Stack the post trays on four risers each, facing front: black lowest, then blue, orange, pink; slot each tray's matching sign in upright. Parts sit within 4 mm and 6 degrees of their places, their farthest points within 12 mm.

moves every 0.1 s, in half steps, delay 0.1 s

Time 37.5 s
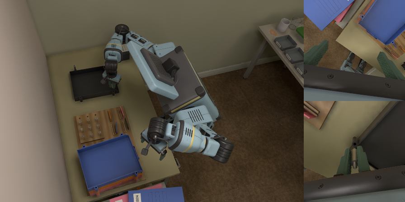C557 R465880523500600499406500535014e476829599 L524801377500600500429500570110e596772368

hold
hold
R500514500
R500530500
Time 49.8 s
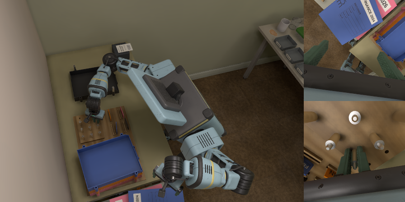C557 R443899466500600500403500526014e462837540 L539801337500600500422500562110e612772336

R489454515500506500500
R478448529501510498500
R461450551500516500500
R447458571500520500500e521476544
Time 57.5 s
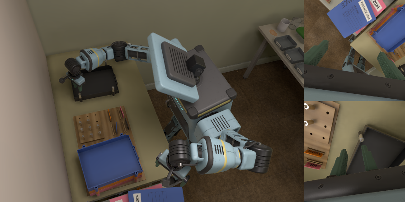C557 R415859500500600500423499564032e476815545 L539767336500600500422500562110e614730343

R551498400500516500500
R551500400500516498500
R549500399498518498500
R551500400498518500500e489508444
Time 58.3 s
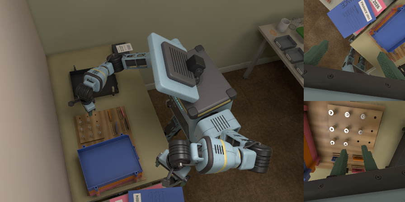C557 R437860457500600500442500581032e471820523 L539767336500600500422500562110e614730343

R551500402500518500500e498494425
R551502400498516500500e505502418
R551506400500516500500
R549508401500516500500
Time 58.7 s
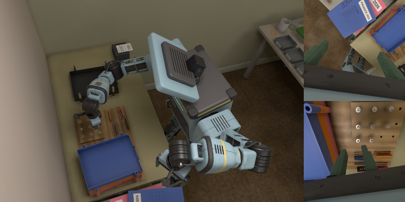C557 R447860435500600500453500588032e471819506 L539767336500600500422500562110e614730343

R546512407500514500500
R535520432
R522520458498504502500
R509514481
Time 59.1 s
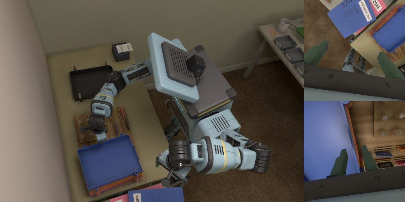C557 R457863416500600501461500592032e474820489 L539767336500600500422500562110e614730343

hold
L500500502
hold
R499502504
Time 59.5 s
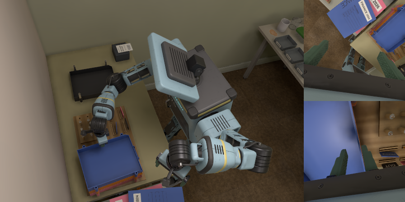C557 R458864413500600500462500593032e475821487 L539767337500600500422500562110e614730343

R498510514
R497520522
R498540516
R499556506
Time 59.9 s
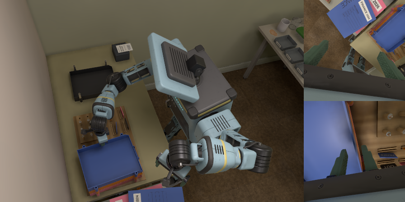C557 R458868416500600499462500593032e475822490 L539767337500600500422500562110e614730343

R500556502502500498500
R500542500
R500522500
R500508500
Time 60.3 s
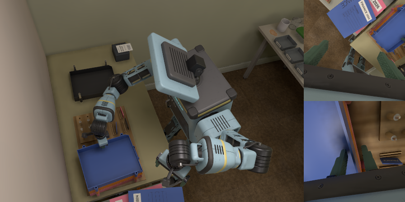C557 R458878417501600501462500593032e477827490 L539767337500600500422500562110e614730343

hold
R500500500500500500468
hold
hold
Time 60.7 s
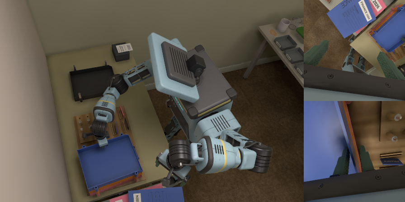C557 R458879417501600500462500593016e477828490 L539767337500600500422500562110e614730343

hold
hold
hold
R500484500
R500470502e489482505
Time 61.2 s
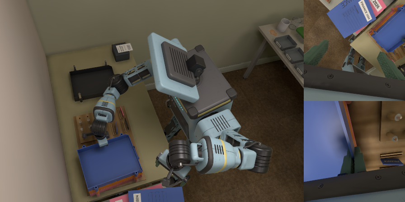C557 R458878417501600500463500593004e477828490 L539767337500600500422500562110e614730343

R496458514
R491456535494500499500
R483464566
R476478592494502497500
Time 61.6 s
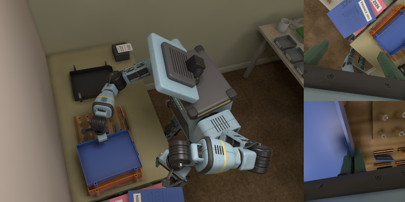C557 R456870422499600501462499593004e475824494 L539767336500600500422500562110e614730343

R474488604
R473490603496504498500 L500500500
R475494604
R474496606e506490598
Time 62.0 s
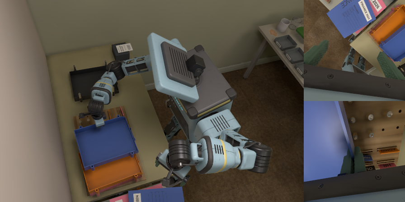C557 R451868445500600501464499593004e472825514 L539767337500600500422500562110e614730343

R475498604496504498500e512486596
R473498603e516486593
R474498604e521486589
R476500606496502498500e525484586
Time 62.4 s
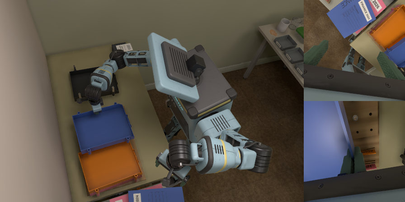C557 R445868468500600500465500594004e475822534 L539767337500600500422500562110e614730343

R473496603496504499500e528478582
R475498604
R474498606496504498500
R474496606
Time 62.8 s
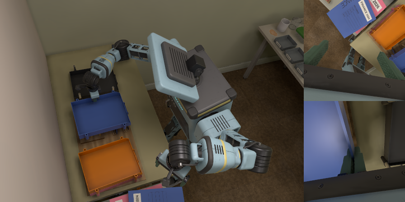C557 R439868491500600500466500594004e481818552 L539767337500600500422500562110e614730343

R472496605496504499500
R474498604496504499500
R474498604
R475498602496504498500
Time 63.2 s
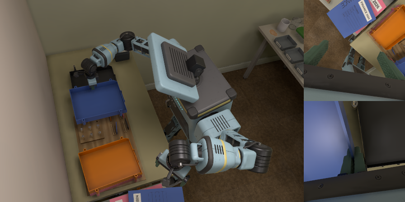C557 R434868514500600500468500595004e488813565 L539767337500600500422500562110e614730343

R475498604
R474498606
R474498606496504499500
R474498604
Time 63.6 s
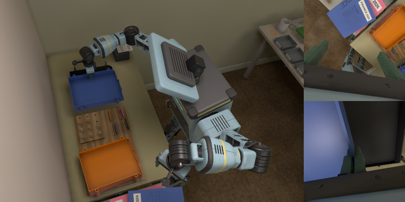C557 R428869537501600499469501595004e494808573 L539767337500600500422500562110e614730343

R475500602
R475504602e505488507
R475508598498504500500e498492500
R479508586
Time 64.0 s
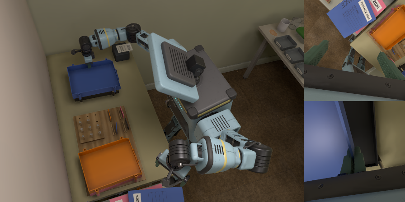C557 R422870559501600499470501595004e496806576 L539767337500600500422500562110e614730343

R486514561
R491522535
R496522514
R500516502
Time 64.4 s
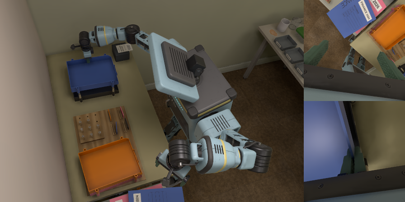C557 R419874572500600500472500596004e495807574 L539767337500600500422500562110e614730343

R502508498
hold
R502496496494500497500
hold
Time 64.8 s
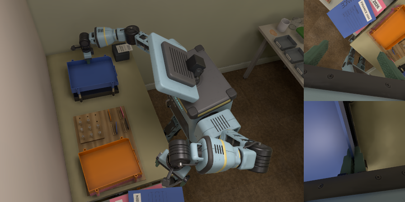C557 R419876572500600500472500596004e495808574 L539767337500600500422500562110e614730343

hold
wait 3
R502494496494498499500
hold
hold
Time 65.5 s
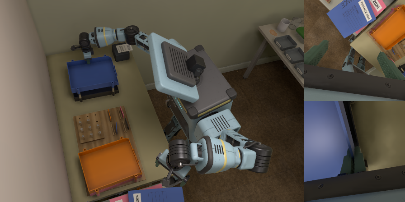C557 R419876571501600499471501596004e494808574 L539767337500600500422500562110e614730343

hold
R500496502
R499496506498500498500
R499494508
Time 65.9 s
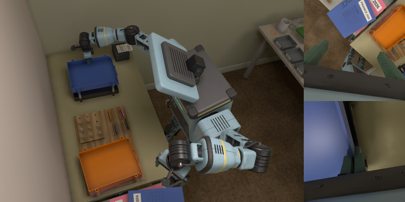C557 R419876572501600499471501596004e494808574 L539767337500600500422500562110e614730343

R501496506498500500500
R501500504
R502504500
R502508498
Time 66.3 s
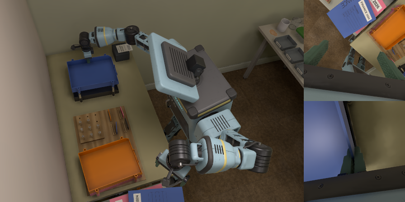C557 R419876573500600500471500596004e494808574 L539767337500600500422500562110e614730343

R502510498
hold
hold
hold
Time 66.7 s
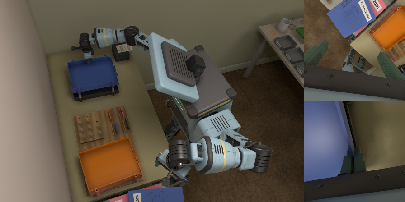C557 R419878573500600500471500596004e494809573 L539767337500600500422500562110e614730343

R502500498
R500508498498500498500
R500514498
R502516500
R502516498
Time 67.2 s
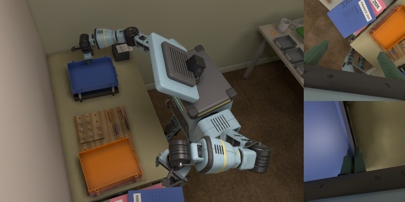C557 R419880573500600501471499596004e494810572 L539767337500600500422500562110e614730343

R502516498
R502518498
R502516498
R502510498
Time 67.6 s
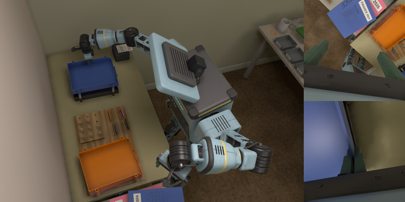C557 R419881573500600501471499596004e493810572 L539767336500600500422500562110e614730343

R502502498
R502500498
hold
hold
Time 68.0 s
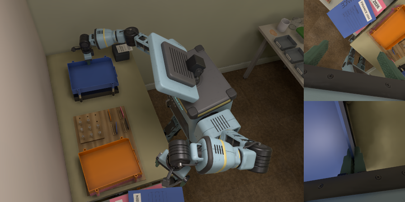C557 R419881573500600501471499596004e494810572 L539767337500600500422500562110e614730343

hold
R498500498
R498498500
R498498500
R498502498500500500528
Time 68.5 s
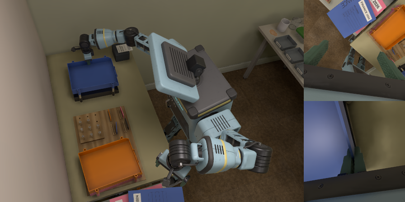C557 R419881574500600501471499596004e494810572 L539767337500600500422500562110e614730343

R500502498
hold
hold
R500496500
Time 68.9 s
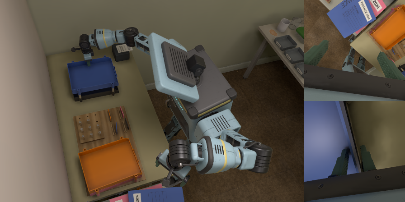C557 R419881573500600501471499596032e493810572 L539767337500600500422500562110e614730343

R500482500
R500462500
R500440500
R501426496
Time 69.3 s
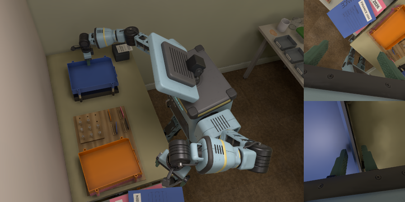C557 R419877573500600501471499596032e494809573 L539767337500600500422500562110e614730343

R503438476500496500500
R506460450500492500500
R508480420500486500500
R509492402500484500500
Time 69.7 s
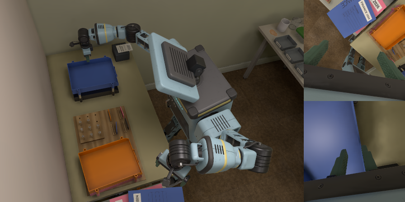C557 R419864568500600501468499595032e495805575 L539767337500600500422500562110e614730343

R512502393500482498500
R512506393500482500500e482510482
R512508393500480500500e479510477
R512508393498480500500
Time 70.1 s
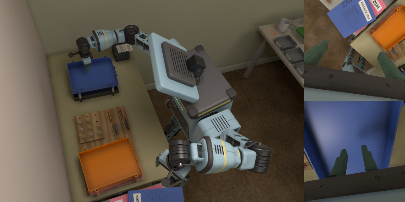C557 R421864546500600501456499590032e493806573 L539767337500600500422500562110e614730343

R512510393498480500500
R512510393500478500500
R512510395500478500500
R512510395500480500500
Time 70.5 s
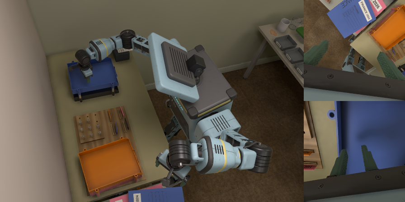C557 R424866522500600501442499582032e487811565 L539767337500600500422500562110e614730343

R512510393498480500500
R512512393500478500500
R512514393500478500500
R512514395500480500500
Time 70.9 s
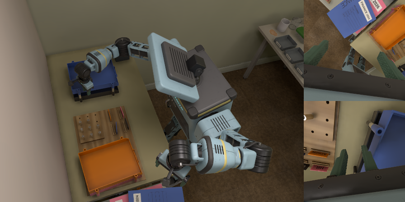C557 R427869499500600501430499572032e480817553 L539767337500600500422500562110e614730343

R511518397500482500500e473514428
R511524397500482500500
R509532400498484500500
R510542410498486500500
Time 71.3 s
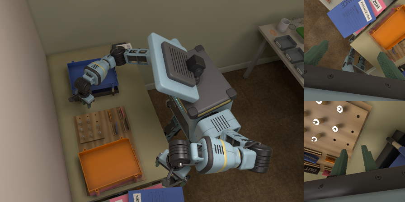C557 R429873476500600501421500561032e475820537 L539767337500600500422500562110e614730343

R508542440500490500500
R504536470500494500500
R501522490
hold
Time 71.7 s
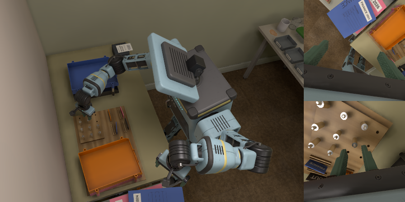C557 R430881463501600501416500555032e474825525 L539767336500600500422500562110e614730343

hold
hold
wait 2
R498502502
hold
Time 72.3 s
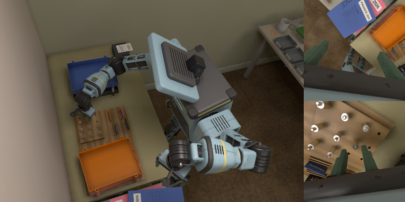C557 R430882462500600500416500554032e474825525 L539767337500600500422500562110e614730343

hold
hold
R500518502
R499540504500500502500
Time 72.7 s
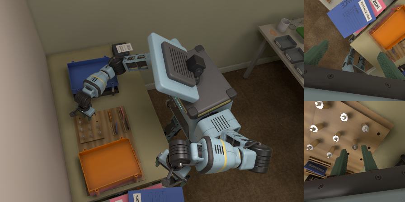C557 R430883463500600500416500554032e474825525 L539767337500600500422500562110e614730343

R499558504
R498562500
R498556500
R500540500
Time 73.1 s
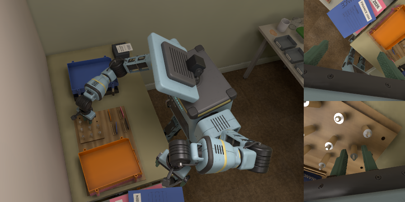C557 R430895463500600500416500554032e476830524 L539767337500600500422500562110e614730343

R500520500
R500506500
hold
R500500500500500500468
hold
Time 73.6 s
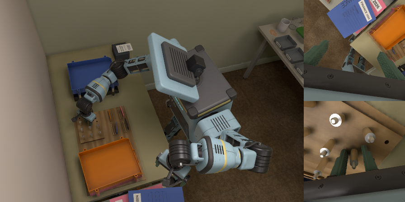C557 R430899463499600500416500554032e477832523 L539767337500600500422500562110e614730343

hold
hold
hold
hold
R500482500
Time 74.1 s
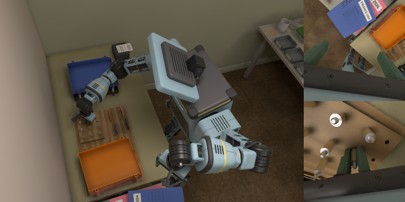C557 R430899463500600500416500554014e477832523 L539767337500600500422500562110e614730343

R498462504
R491440519e489470525
R485428538e489462539
R476424559500502498500
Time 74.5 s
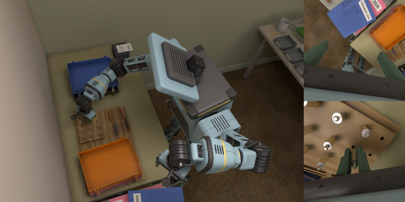C557 R429891465499600500416499554014e475828525 L539767336500600500422500562110e614730343

R468426577500504498500
R463430584
R465434584500504500500
R465434586
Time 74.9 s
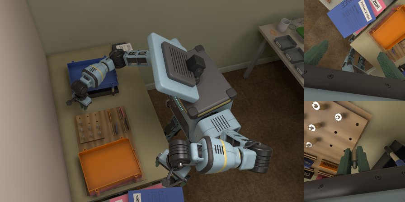C557 R423875480500600500417500556014e474820536 L539767337500600500422500562110e614730343

R462436588500502500500
R462442588500502500500
R463452582500504500500
R474476561
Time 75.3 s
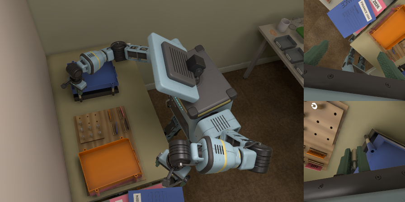C557 R415862499500600500418500558014e475813545 L539767337500600500422500562110e614730343

R483496536
R492504515
hold
hold
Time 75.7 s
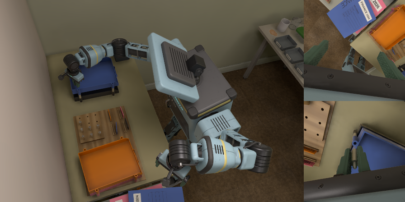C557 R411859508500600500419500559014e476811548 L539767337500600500422500562110e614730343

hold
hold
R500514502
R500528502
R500538502e502508500
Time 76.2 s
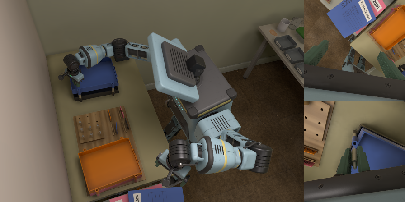C557 R411860508500600500419500559014e476811548 L539767337500600500422500562110e614730343

R500540500e502508500
R500540500
R500540500
R500528500
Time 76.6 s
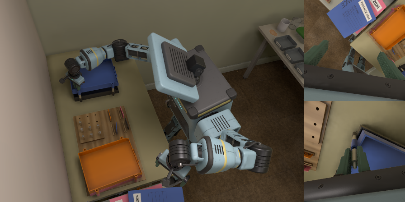C557 R411868509500600500419500559014e477814548 L539767337500600500422500562110e614730343

R500516500
R500510500
R500506500
R500504500
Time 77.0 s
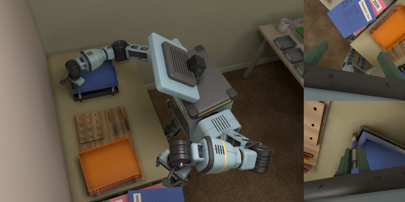C557 R411871509499600500419499559014e477815547 L539767336500600500422500562110e614730343

hold
hold
R500504500500500500518
hold
hold
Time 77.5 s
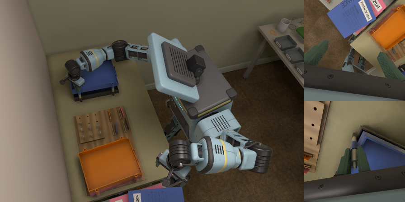C557 R411871509500600500419500559016e477815547 L539767337500600500422500562110e614730343

hold
R502488500
R502474500
R500452498
